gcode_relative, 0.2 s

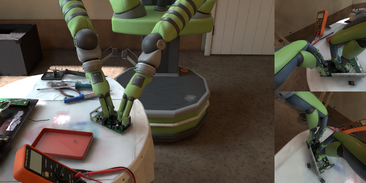R 800 -192 30, -8 11 -99, 96 28 -4, 0, tips 14 40 145, 24 44 145, 7 45 146. L 843 -126 41, 3 -24 -97, -98 20 -8, 24, tips 15 -19 147, 24 -55 146, 6 -61 143. Camera 1600 -34 604, -85 -6 -52, -6 100 -2

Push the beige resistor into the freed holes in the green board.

T1 G91 G1 X0.1 Y-0.7 Z-0.1
T2 G91 G1 X0.0 Y0.0 Z0.0 A0.0 B0.0 C0.0 S8.5
